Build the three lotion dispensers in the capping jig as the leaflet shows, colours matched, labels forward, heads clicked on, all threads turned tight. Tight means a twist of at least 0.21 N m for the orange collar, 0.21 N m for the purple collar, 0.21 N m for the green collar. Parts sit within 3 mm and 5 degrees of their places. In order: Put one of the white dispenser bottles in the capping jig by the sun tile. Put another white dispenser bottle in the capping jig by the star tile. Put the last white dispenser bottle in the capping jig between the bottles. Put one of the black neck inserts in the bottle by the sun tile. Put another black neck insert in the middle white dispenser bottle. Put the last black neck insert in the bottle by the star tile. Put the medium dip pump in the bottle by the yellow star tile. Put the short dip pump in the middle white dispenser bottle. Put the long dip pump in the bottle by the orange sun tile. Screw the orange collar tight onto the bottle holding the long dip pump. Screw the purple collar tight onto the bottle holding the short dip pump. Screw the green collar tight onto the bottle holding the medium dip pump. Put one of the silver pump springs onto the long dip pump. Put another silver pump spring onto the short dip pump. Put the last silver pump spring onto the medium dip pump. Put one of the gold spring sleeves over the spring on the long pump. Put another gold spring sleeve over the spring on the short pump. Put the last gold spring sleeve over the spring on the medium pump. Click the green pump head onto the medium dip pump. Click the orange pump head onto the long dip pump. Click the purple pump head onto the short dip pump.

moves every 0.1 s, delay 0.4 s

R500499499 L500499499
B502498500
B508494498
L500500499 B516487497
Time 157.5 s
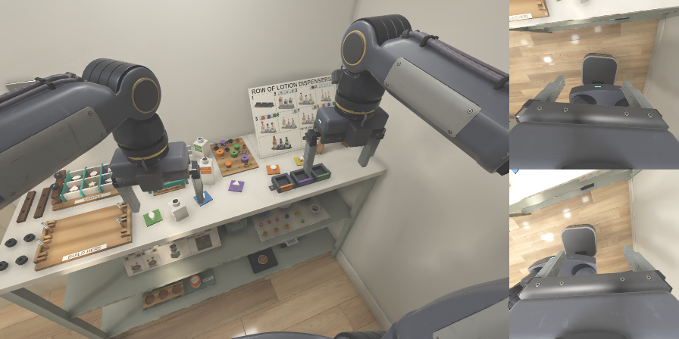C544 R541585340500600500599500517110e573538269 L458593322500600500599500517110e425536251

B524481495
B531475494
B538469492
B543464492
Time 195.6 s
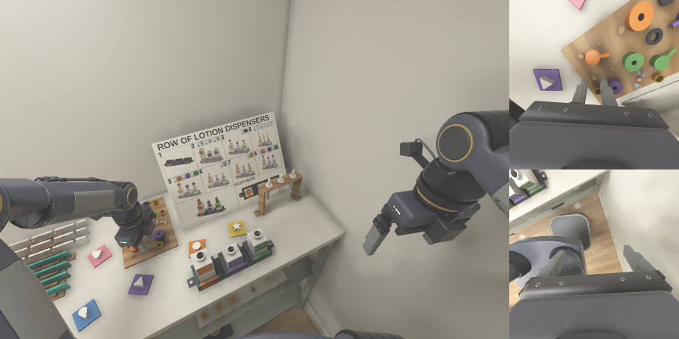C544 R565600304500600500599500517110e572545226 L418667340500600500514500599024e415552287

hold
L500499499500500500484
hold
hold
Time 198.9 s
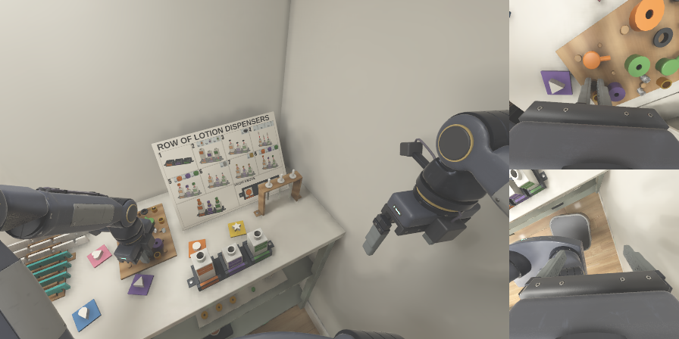C544 R565600304500600500599500517110e572545226 L419672332500600500514500599017e415551285

L499481500
L493471505500503500511
L484466513500508500500
L473472523500512500500
L465483531500516500500
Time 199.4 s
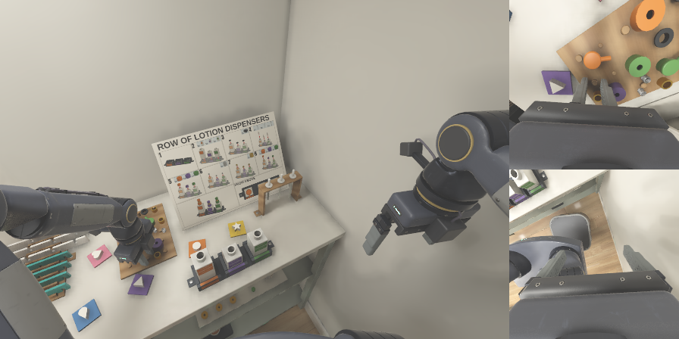C544 R565600304500600500599500517110e572545226 L419671332500600500514500599024e415551285

L461493534500518500500
L460497535500519500500
L460502534500519500500
L463509532500518500500
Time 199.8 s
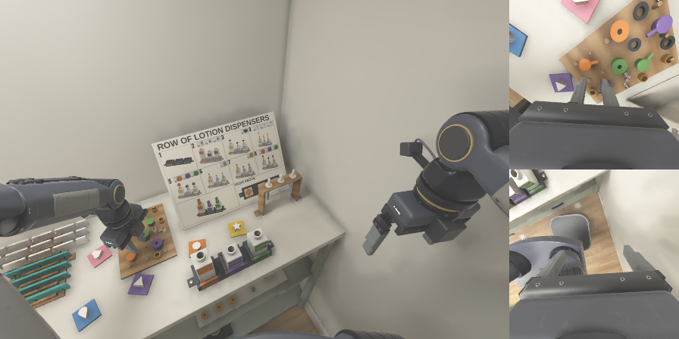C544 R565600304500600500599500517110e572545226 L415660336500600500521500598028e413548279

L472516523500513500500
L485521512501507500500
L496517503
L500508500
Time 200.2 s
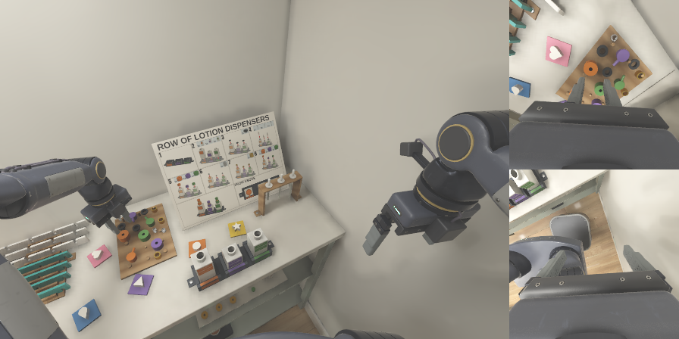C544 R565600304500600500599500517110e572545226 L397658352500600500548500588035e407557287

L500501499500500501500
L500499499
hold
hold
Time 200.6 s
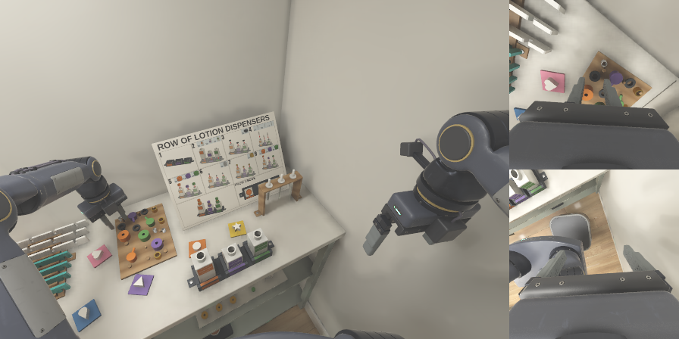C544 R565600304500600500599500517110e572545226 L389665359501600500559500581035e403565293

hold
L502499500
hold
hold
hold
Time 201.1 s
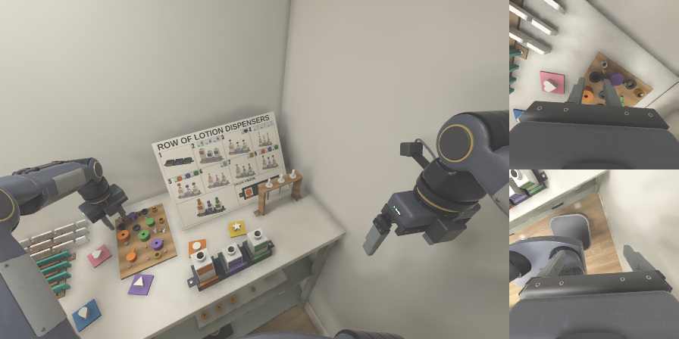C544 R565600304500600500599500517110e572545226 L389666359500600500559500581035e403565294

L500505500
L500511500
L499513500
L500511499
L500507499
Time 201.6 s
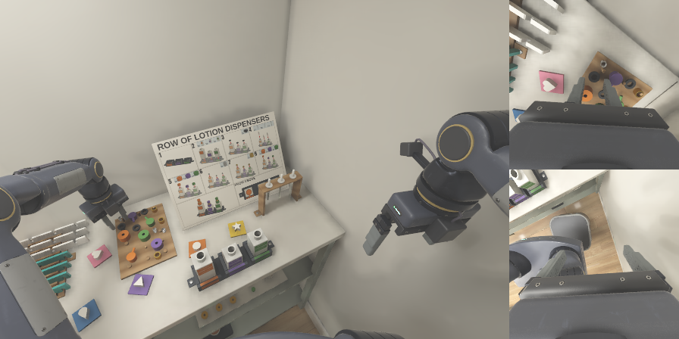C544 R565600304500600500599500517110e572545226 L389666359500600500559500581035e403565294

hold
hold
L500498499500500500478
hold
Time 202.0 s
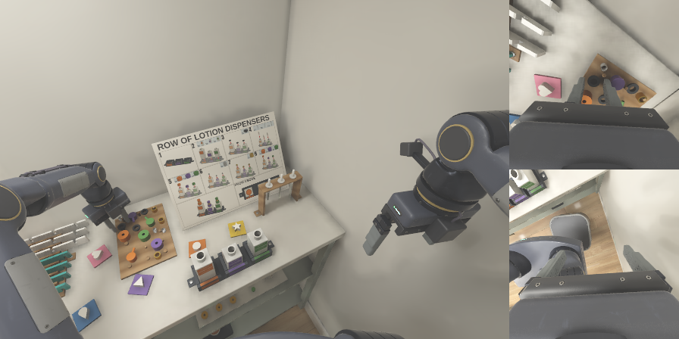C544 R565600304500600500599500517110e572545226 L389670359500600500559500581035e403568296

hold
hold
hold
hold
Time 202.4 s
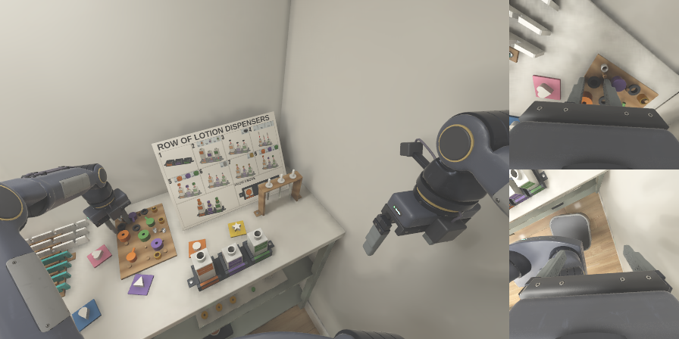C544 R565600304500600500599500517110e572545226 L389671359500600500559500581034e403568296

L502487499
L505474497e501488489
L516465492
L527464485
L538469481
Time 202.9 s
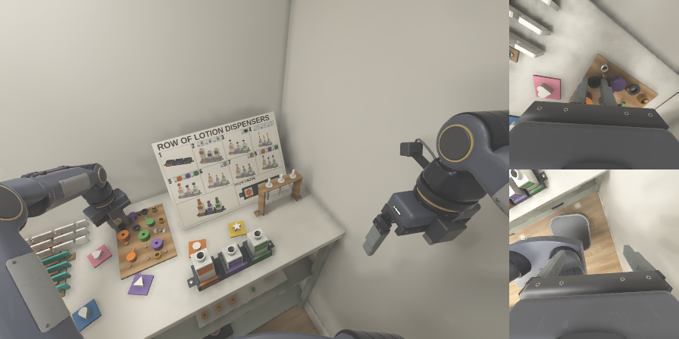C544 R565600304500600500599500517110e572545226 L389671359500600500559500581023e403568296

L544477477
L547484475
L548484475
L547484475
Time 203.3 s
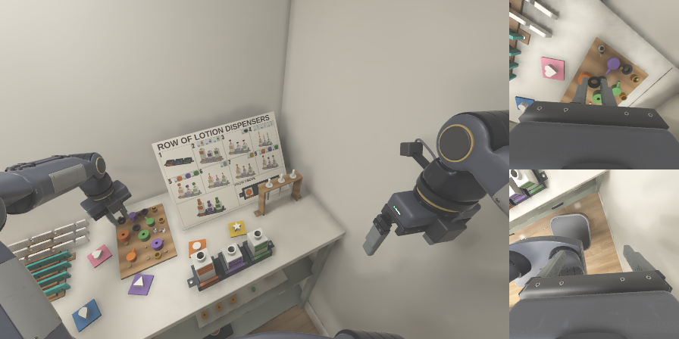C544 R565600304500600500599500517110e572545226 L397657355500600500559500581023e405560290

L548483475
L548483475
L547484476
L546484475
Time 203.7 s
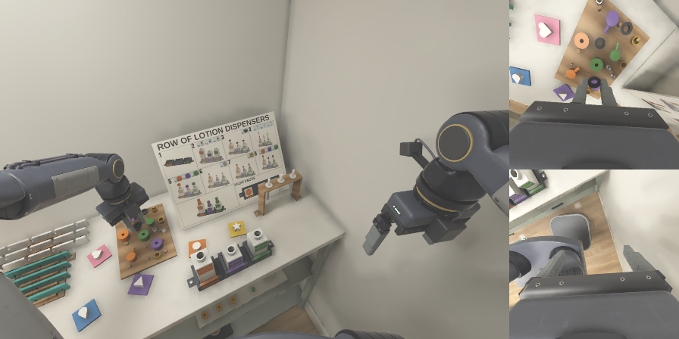C544 R565600304500600500599500517110e572545226 L416650346499600500559500581023e412550281

L546484475
L546484476
L547485476
L546489476
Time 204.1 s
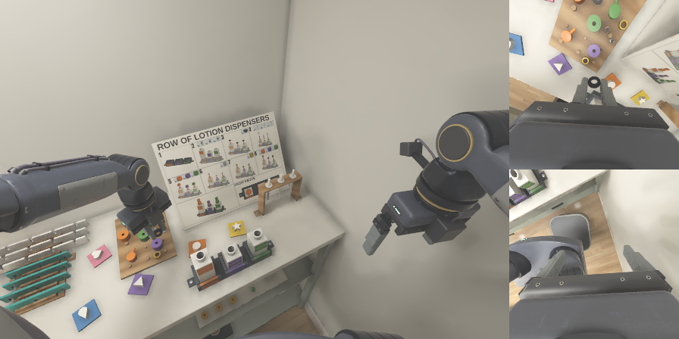C544 R565600304500600500599500517110e572545226 L433644337500600500559500581023e418543273

L543495477
L528506485
L514515493
L503513498
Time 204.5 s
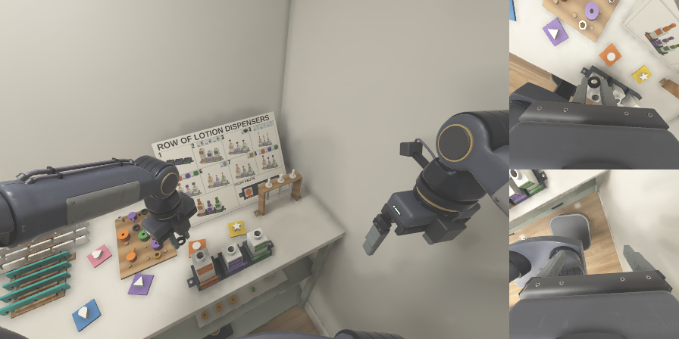C544 R565600304500600500599500517110e572545226 L453638327500600500559500581023e422540267

hold
hold
hold
hold
